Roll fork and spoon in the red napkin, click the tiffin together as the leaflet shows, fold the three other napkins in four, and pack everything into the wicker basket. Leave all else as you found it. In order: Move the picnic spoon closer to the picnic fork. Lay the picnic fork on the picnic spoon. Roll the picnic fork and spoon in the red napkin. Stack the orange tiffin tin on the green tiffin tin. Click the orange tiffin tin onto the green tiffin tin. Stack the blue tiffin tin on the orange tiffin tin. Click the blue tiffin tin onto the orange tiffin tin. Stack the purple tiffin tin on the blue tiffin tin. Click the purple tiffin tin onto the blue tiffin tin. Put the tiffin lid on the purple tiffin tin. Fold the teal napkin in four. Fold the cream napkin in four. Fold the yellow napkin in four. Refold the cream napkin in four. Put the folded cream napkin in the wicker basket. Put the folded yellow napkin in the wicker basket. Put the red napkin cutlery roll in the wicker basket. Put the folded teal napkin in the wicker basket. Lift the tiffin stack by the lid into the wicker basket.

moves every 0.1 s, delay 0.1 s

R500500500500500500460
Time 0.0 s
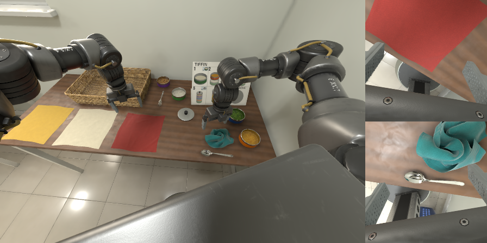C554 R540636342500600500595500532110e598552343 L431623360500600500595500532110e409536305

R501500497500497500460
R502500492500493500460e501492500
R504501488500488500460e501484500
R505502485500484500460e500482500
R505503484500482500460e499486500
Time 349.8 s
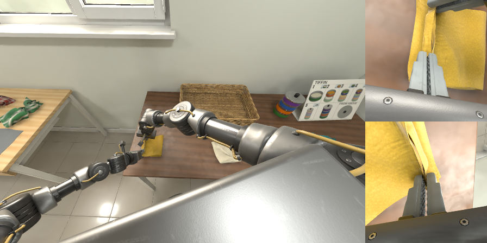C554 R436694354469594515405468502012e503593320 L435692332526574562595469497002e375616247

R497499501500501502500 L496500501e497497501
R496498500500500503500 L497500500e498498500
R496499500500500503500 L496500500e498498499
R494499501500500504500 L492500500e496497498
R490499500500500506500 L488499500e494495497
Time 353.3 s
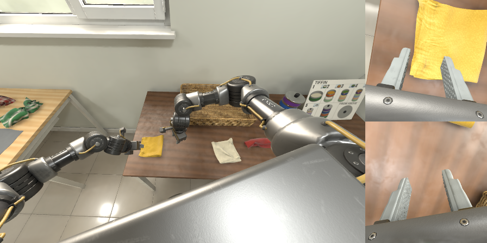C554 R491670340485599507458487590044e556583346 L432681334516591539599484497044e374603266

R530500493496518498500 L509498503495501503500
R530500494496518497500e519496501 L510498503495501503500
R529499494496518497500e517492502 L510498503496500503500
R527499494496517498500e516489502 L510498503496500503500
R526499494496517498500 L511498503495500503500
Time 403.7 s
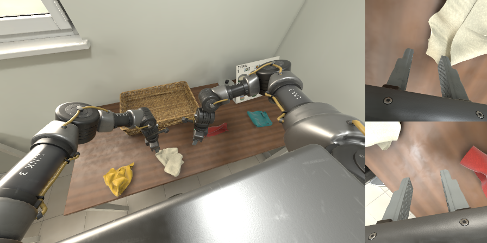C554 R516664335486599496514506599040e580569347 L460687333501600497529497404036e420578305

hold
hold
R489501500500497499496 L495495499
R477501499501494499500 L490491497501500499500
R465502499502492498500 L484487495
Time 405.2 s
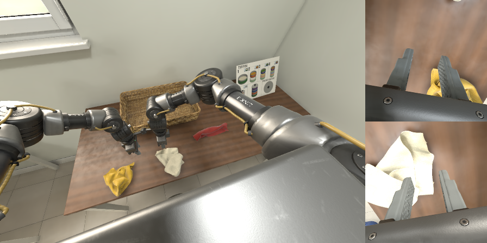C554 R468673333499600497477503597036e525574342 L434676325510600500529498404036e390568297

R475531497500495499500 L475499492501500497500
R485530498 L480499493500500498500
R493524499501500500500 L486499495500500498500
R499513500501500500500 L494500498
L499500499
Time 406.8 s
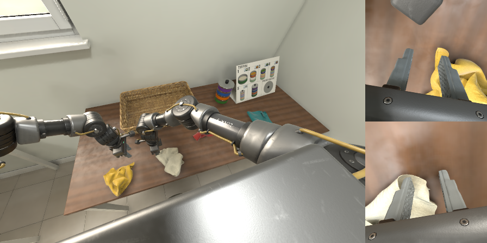C554 R458696332501600497471503596036e506590325 L423676321514599501528497404036e378567289

hold
R500501500
R500502500
R500503499
hold
R500502500
R500502500
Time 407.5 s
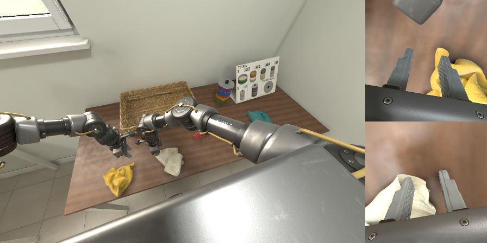C554 R458697332501600497471503596036e505591324 L423676321514599501528497404036e378567289

R500503500
hold
hold
R501502500
hold
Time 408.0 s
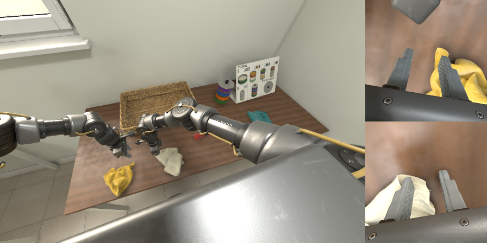C554 R458697332501600498471503596036e505591324 L423676321514599501528497404036e378567289

hold
hold
R501502499500500500464
R501502498
R501502497
R502502496
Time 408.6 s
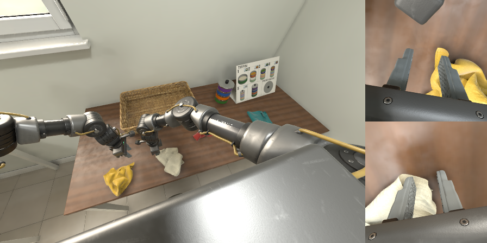C554 R458697331501600497471503596023e506591324 L423676321514599501528497404036e378567289

R502502497
R502502497
R502502496
R502503496
R502502496
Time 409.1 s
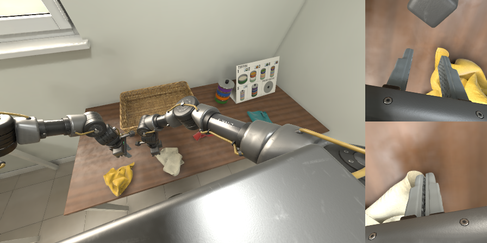C554 R458697329501600498471502596002e507591325 L423676321514599501528497404036e378567289

R502502495
R502502496
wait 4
R501503499
hold
hold
R502494500500498500500
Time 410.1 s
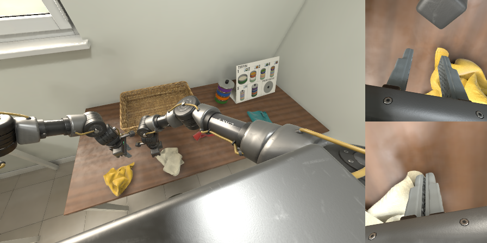C554 R459697328501600498471502596002e507591325 L423676321514599501528497404036e378567289

R503486501501496500500
R505477503502494500500
R506473503501492501500
R507476503501490501500
R507481503500489500500
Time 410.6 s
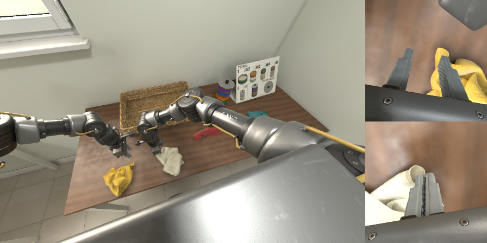C554 R461688329500600500463500593002e512585331 L423676321514599501528497404036e378567289

R507485504500488499500
R507486504500488500500
R508488503500488500500
R508489504500488500500
R508490503499488500500
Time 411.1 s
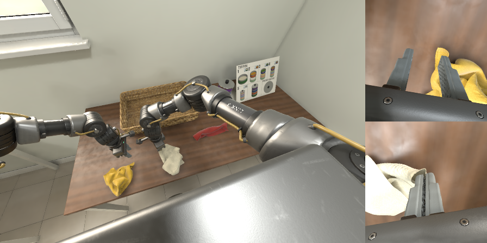C554 R465679331500600501444499583002e516577337 L423676321514599501528497404036e378567289

R508491504500488500500e504487506
R508492504500488499500
R508492503500488500500
R508493503500488500500
R508494503500488500500
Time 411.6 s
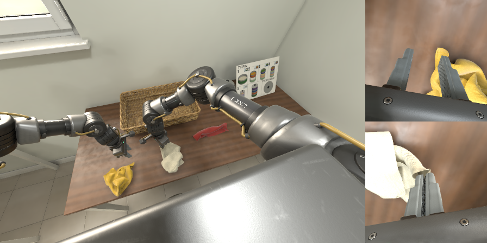C554 R469675333500600500427500568002e519571340 L423676321514599501528497404036e378567289

R508494503500489500500
R507494503500489500500
R506494503500488500500
R507494503500488500500
R507495503500488500500
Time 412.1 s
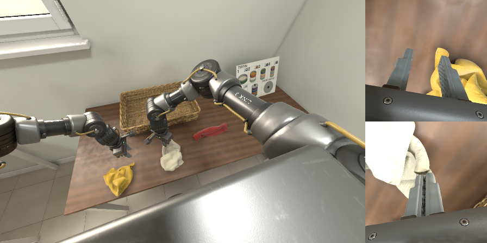C554 R473671334500600500413500550002e522567342 L423676321514599501528497404036e378567288

R507495503500488500500
R507495503500488500500
R507495502500488500500
R507495502500489500500
R507495503500489500500e501489502
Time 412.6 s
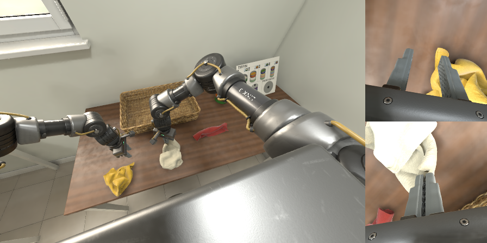C554 R477669336500600500404500529002e525563344 L423676321514599501528497404036e378567288

R507496502500488500500e502490502
R506497502500488500500
R507497502500488500500
R507497503500488500500
R507498502500488500500e508500503
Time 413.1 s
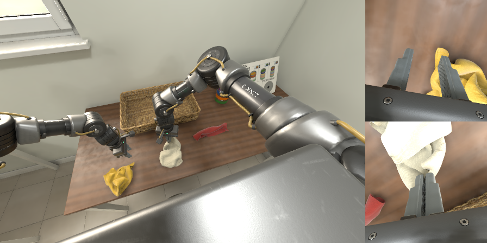C554 R480667337500600500400500508002e527558346 L423676321514599501528497404036e378567289

R506499502500489500500e510504503
R505499501500491500500e507502502
R504499501500493500500e503500501
hold
R500500500
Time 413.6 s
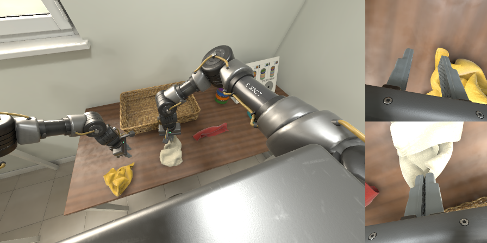C554 R483666338500600500401500489002e531559347 L423676321514599501528497404036e378568288

hold
hold
hold
R500490499501500500500
R500480498502501501500
R500471498503502501500
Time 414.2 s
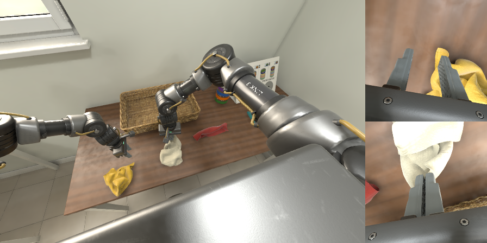C554 R483663338499600501401500489002e531558347 L423676321514599501528497404036e378568288

R500465497504503501500
R499462497505503501500
R499462498505503501500
R499463498504503501500e502469498
R499464499504503501500e500468496
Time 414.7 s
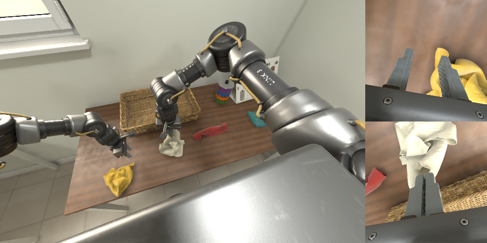C554 R483644337497599510400498494002e533544347 L423676321514599501528497404036e378568289

R498463499505502502500
R497462500506502503500
R497462501507503503500
R497463501507503502500
R497463501507502502500
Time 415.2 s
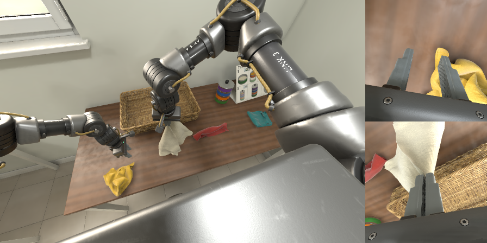C554 R481623337493598521400493499002e534527345 L423676321514599501528497404036e378567289

R497463502507502503500
R496462502507503503500e500468487
R496463502506503503500e499463483
R497470502505502502500e498465481
R498478501504501501500e499475486
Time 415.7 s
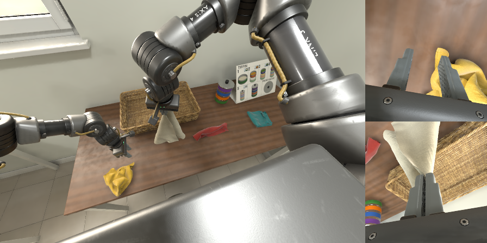C554 R480604338490594533401488503002e534510338 L423676321514599501528497404036e378568288

R499489500502501501500e500489493
hold
hold
R500500501
hold
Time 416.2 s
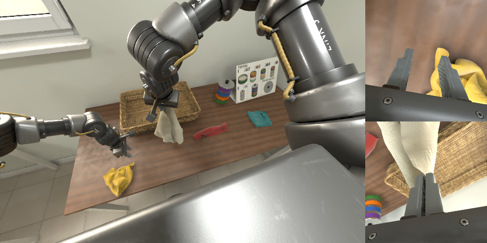C554 R479599338490593536401487504002e534503334 L423676321514599501528497404036e378567288

hold
hold
hold
hold
hold
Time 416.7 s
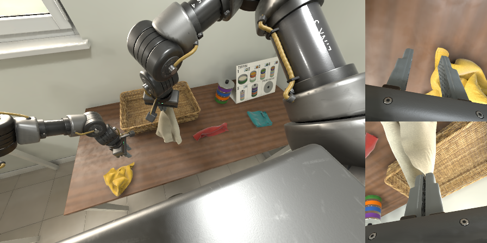C554 R479599338489593536401487504002e534503334 L423676321514599501528497404036e378567289

hold
hold
hold
hold
hold
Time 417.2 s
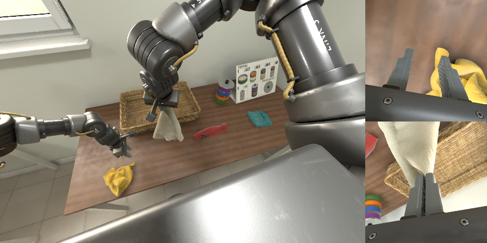C554 R479599338489593536401487504002e534503334 L423676321514599501528497404036e378567289

hold
hold
hold
hold
hold
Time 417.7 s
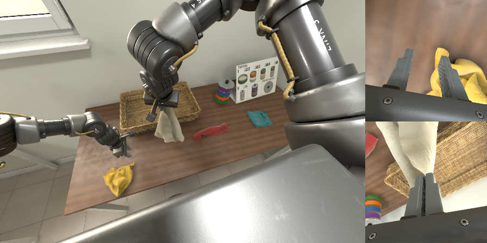C554 R479599338489593536401487504002e534503334 L423676321514599501528497404036e378567289

hold
hold
hold
hold
hold
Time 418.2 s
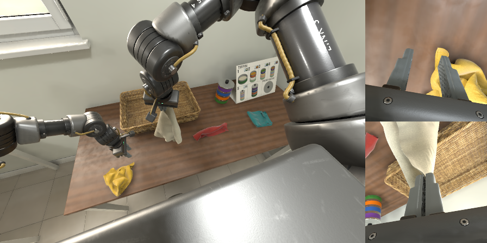C554 R479599338489593536401487504002e534503334 L423676321514599501528497404036e378567289

hold
hold
hold
hold
hold
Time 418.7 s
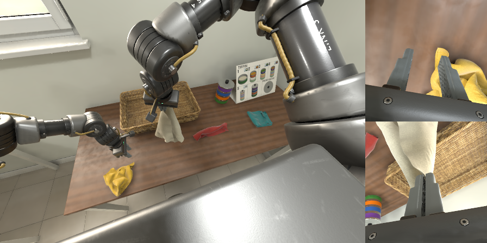C554 R479599338489593536401487504002e534503334 L423676321514599501528497404036e378567289

hold
hold
hold
hold
hold
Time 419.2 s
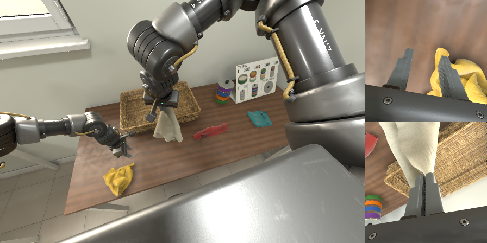C554 R479599338489593536401487504002e534503334 L423676321514599501528497404036e378567289

hold
hold
hold
hold
hold
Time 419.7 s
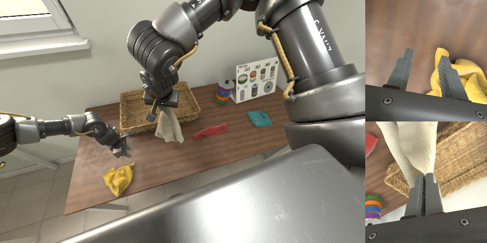C554 R479599338489593536401487504002e534503334 L423676321514599501528497404036e378567289

hold
hold
hold
hold
hold
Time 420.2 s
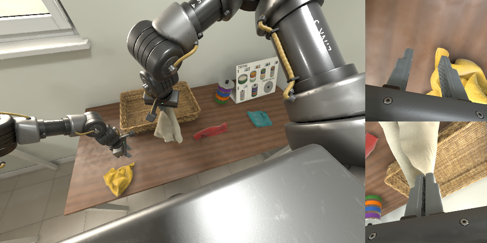C554 R479599338489593536401487504002e534503334 L423676321514599501528497404036e378567289

hold
hold
hold
hold
hold
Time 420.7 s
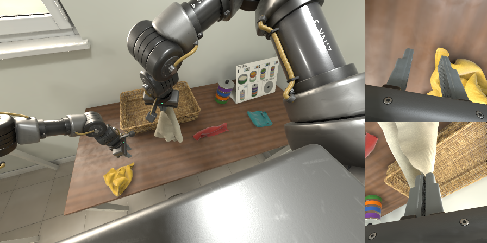C554 R479599338489593536401487504002e534503334 L423676321514599501528497404036e378567289

hold
hold
hold
hold
hold
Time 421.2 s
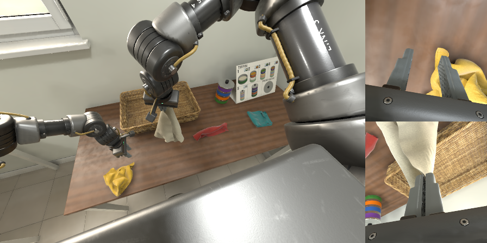C554 R479599338489593536401487504002e534503334 L423676321514599501528497404036e378567289

hold
hold
hold
hold
hold
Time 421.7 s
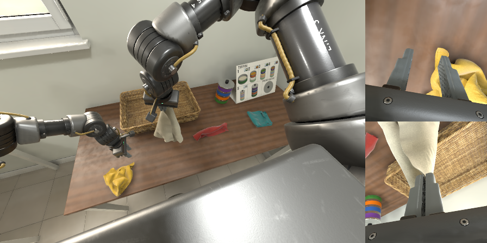C554 R479599338489593536401487504002e534503334 L423676321514599501528497404036e378567289

hold
hold
hold
hold
R501500500501496499500 L502499501501499499514
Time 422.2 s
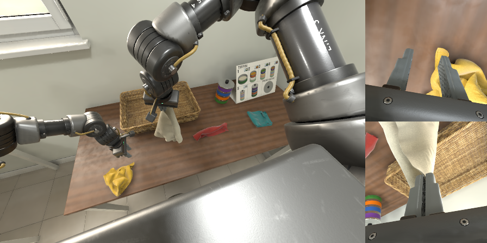C554 R479599338489593536401487504002e534503334 L423676321514599501528497404036e378567289

R501500501501493498500 L504498501502498497500
R502500501501490497500 L506497501502498495500
R503500500501488496500 L507496502503498494500
R504500500501487495500 L508496502503498494500
R503499501501487495500 L508496502503498494500
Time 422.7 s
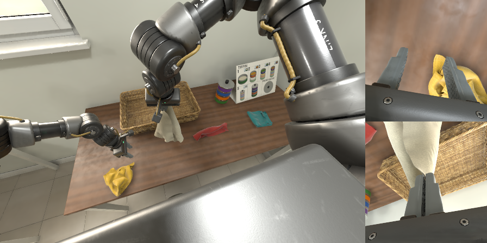C554 R480600338489593535401493487002e535503335 L426674322521598506531499405050e375568286

R503499501501487495500 L507496502503497494500
R503500501501487495500 L508496502504497494500
R503500501501487495500 L508496502504497494500
R503500500501487496500 L508496502503498494500e494500494
R504500500501487496500 L507496502503498494500
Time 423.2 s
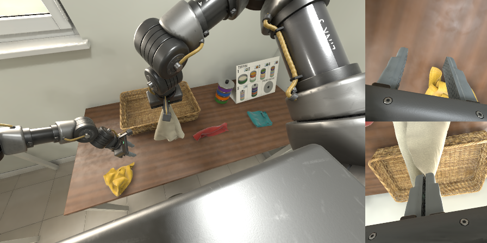C554 R482599339489593534407502463002e537503335 L430672323531594513536501407050e371570281

R504500501501487496500 L508496502503498494500
R503500501501487495500 L508496502503497494500
R503500501501487495500e502497499 L507496502503497494500
R502499501501487495500 L507495503504497494500
R503499500501487496500 L508495502504498494500
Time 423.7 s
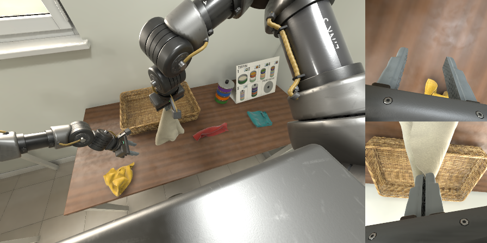C554 R484600340489594533419511442002e539503335 L434670324541589520541502409050e367572278

R503500501501487496500 L508496501503498494500
R504500501501487496500 L508495502503498494500
R504500501501487495500 L508495503503497494500
R503500501501487495500 L507496502503497494500
R502500501501487495500 L507496502504498494500
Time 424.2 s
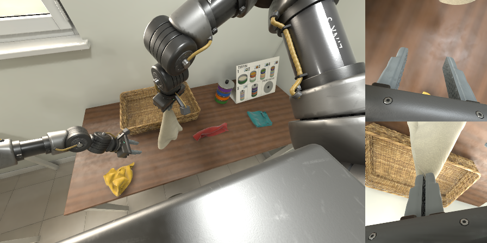C554 R485600340489594532437518424002e541502336 L438668326549583527545502411050e364575273

R503500500501488496500 L507495502504498494500
R503500500501487496500 L507495502503497494500
R504500501501487495500 L507495502503497494500
R504500501501487495500e502496498 L508495502503498494500
R503499501501487496500 L507495502503498494500
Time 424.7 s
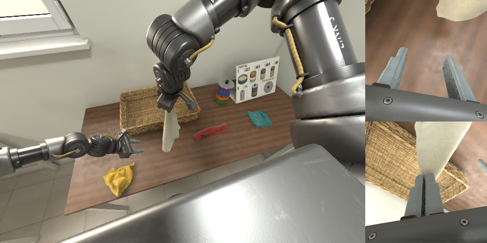C554 R487600341489594531459524412002e543502336 L442665327556575534549503413050e362579269

R503499501501487496500 L507495502503497494500
R503500501501487495500 L507496502504497494500
R503500501501487495500 L507495502504498494500
R503500501501487495500 L507495502503498494500
R503500500501487496500 L508495502503497494500
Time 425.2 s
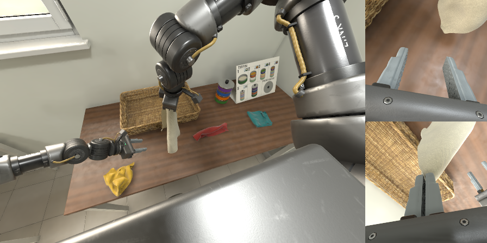C554 R488600341490595530484528406002e544501336 L446663328563566541553502416050e361583265

R504500501501487496500 L508495502503497494500
R504499501501487495500 L507495502504498494500
R504499501501487495500 L507495502504498494500
R503500501501488496500 L506495502503497494500
R503500500501488496500 L506495502503497494500
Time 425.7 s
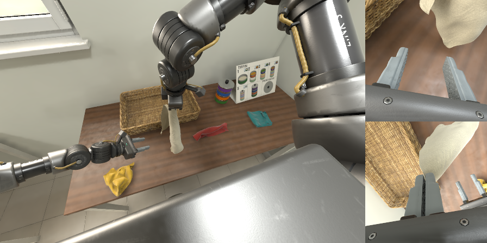C554 R490599342491595530510531405002e546501336 L450660329567556548558501418050e361588261

R503500500501490496500 L505496502503498496500
R502500501501492497500 L504497501502499497500e501502500
hold
hold
hold
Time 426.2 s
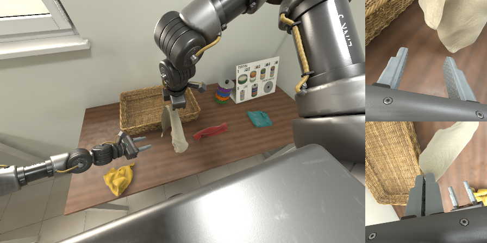C554 R491600342491595530524531408002e547501336 L452658330569550552560500420050e362590260

hold
hold
hold
hold
hold
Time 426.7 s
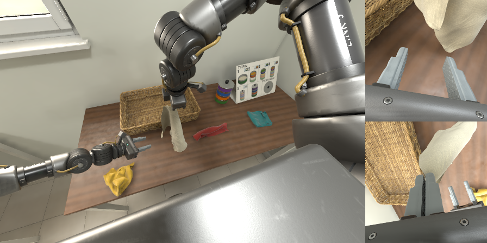C554 R491600342491595530524531408002e547501336 L452658330569550552560500420050e362590260

hold
hold
hold
hold
hold
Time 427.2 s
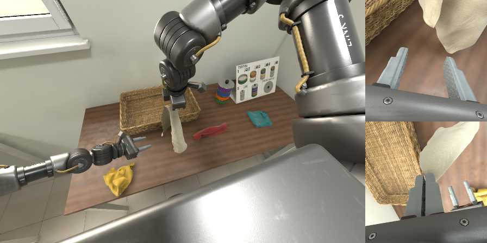C554 R491600342491595530524531408002e547501336 L452658330569550552560500420050e362590260

hold
hold
hold
hold
hold
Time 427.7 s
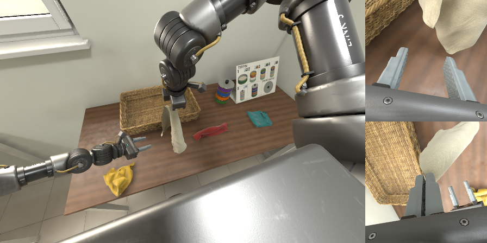C554 R491600342491595530524531408002e547501336 L452658330569550552560500420050e362590260

hold
hold
hold
hold
hold
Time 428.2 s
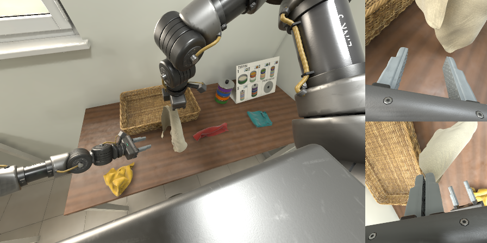C554 R491600342491595530524531408002e547501336 L452658330569550552560500420050e362590260

hold
hold
hold
hold
hold
hold
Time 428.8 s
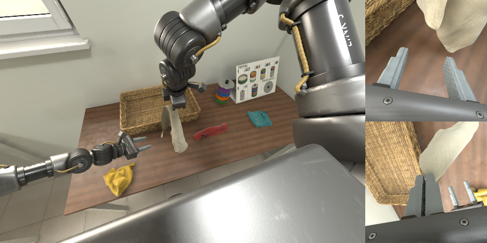C554 R491600342491595530524531408002e547501336 L452658330569550552560500420050e362590260

hold
hold
hold
hold
hold
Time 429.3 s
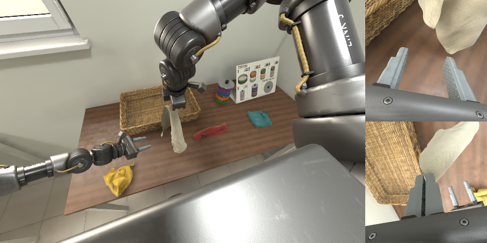C554 R491600342491595530524531408002e547501336 L452658330569550552560500420050e362590260

hold
hold
L503500501501496499500
L506500501501493499500
L508500501501490499500
L509498502502488499500
